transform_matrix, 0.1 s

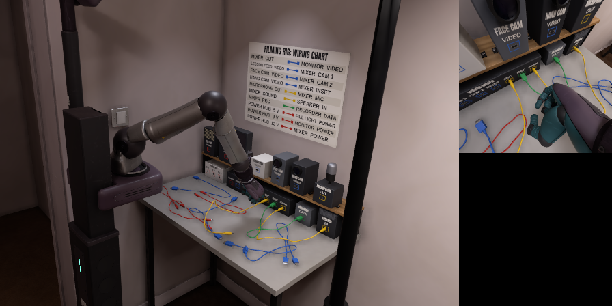R 550 -164 95, 16 54 -83, 58 -73 -36, 5, tips 18 32 106, 18 62 108, 7 43 74, -10 40 66, -22 39 59. Base. Camera -594 -1186 858, 66 67 -34, 72 -69 5
matrix: 0.800 0.579 0.159 0.550 0.422 -0.730 0.538 -0.164 0.427 -0.363 -0.828 0.095; gripper: 0.005; thumb: 0.018 0.032 0.106; index: 0.018 0.062 0.108; middle: 0.007 0.043 0.074; ring: -0.010 0.040 0.066; little: -0.022 0.039 0.059
base: 0.000 0.000 0.000

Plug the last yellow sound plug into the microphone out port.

matrix: 0.721 0.680 0.134 0.529 0.504 -0.647 0.572 -0.171 0.476 -0.345 -0.809 0.102; gripper: 0.006; thumb: 0.017 0.031 0.106; middle: 0.007 0.043 0.075; ring: -0.010 0.040 0.065; little: -0.021 0.039 0.059
